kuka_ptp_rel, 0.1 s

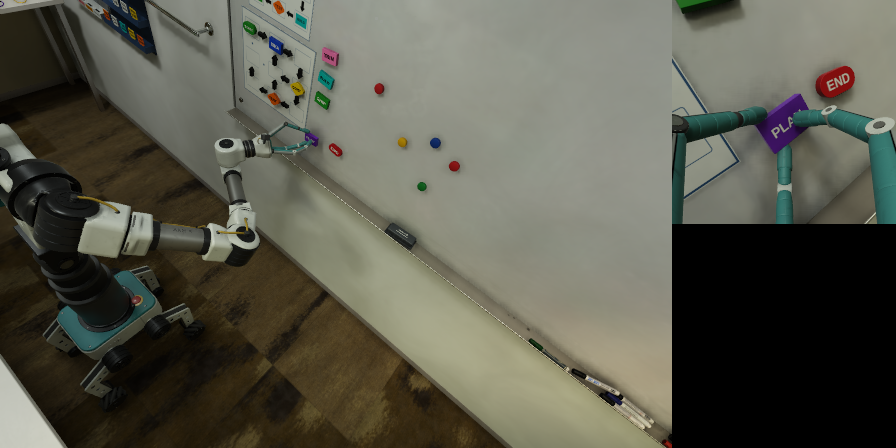R joints 65 37 -78 97 -29 -86 -119, 808 -247 1000, 89 -45 3, -22 -51 -83, 32, tips 0 -25 199, 14 8 197, -22 13 199. Torso joints 255. Base. Camera 22 -830 1819, 55 26 -79, 63 -76 19

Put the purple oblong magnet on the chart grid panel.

PTP_REL {A1 0.37, A2 -0.14, A3 0.21, A4 0.63, A5 0.36, A6 -0.53, A7 -0.75}
GRIP(16.9)
